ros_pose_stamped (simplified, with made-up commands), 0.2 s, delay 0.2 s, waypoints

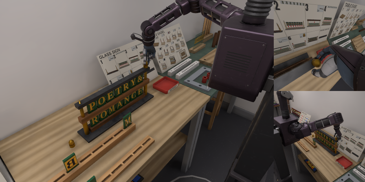R 533 -138 239, -16 38 -91, 34 -84 -42, 37, tips 13 15 104, 20 64 105, 5 64 105, -8 34 54, -18 32 49. Base. Camera -36 652 729, 51 -64 -58, -78 -62 -1
pose: {position: {x: 0.5327, y: -0.1381, z: 0.2390}, orientation: {x: -0.959, y: -0.189, z: 0.043, w: 0.209}}
gripper: {position: 0.0368}
thumb: {thumb_x: 0.0126, thumb_y: 0.0146, thumb_z: 0.1041}
index: {index_x: 0.0198, index_y: 0.0640, index_z: 0.1055}
middle: {middle_x: 0.0051, middle_y: 0.0639, middle_z: 0.1053}
ring: {ring_x: -0.0080, ring_y: 0.0338, ring_z: 0.0543}
little: {little_x: -0.0178, little_y: 0.0324, little_z: 0.0492}
base: {forward: 0.0000, left: 0.0000, turn_left: 0.000}

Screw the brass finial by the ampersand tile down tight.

pose: {position: {x: 0.5327, y: -0.1381, z: 0.2390}, orientation: {x: -0.778, y: -0.591, z: 0.127, w: 0.170}}
gripper: {position: 0.0369}
thumb: {thumb_x: 0.0128, thumb_y: 0.0143, thumb_z: 0.1041}
index: {index_x: 0.0196, index_y: 0.0641, index_z: 0.1056}
middle: {middle_x: 0.0051, middle_y: 0.0641, middle_z: 0.1053}
ring: {ring_x: -0.0080, ring_y: 0.0339, ring_z: 0.0550}
little: {little_x: -0.0177, little_y: 0.0324, little_z: 0.0496}
base: {forward: 0.0002, left: -0.0005, turn_left: 0.000}
